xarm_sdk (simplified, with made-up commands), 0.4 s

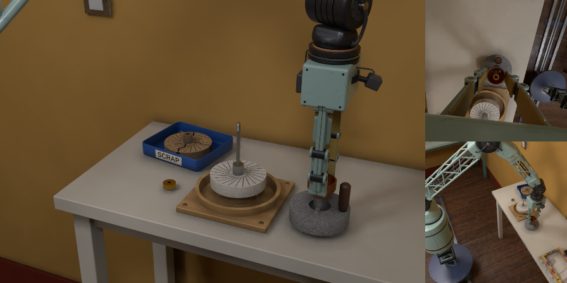R 782 -308 110, 0 0 -100, -100 0 0, 55. Camera -193 -515 661, 82 37 -44, 41 -91 -1
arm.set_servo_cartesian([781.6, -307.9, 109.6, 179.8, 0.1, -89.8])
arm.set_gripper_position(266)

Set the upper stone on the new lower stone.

arm.set_servo_cartesian([783.2, -300.0, 205.4, 180.0, 0.0, -89.8])
arm.set_gripper_position(186)
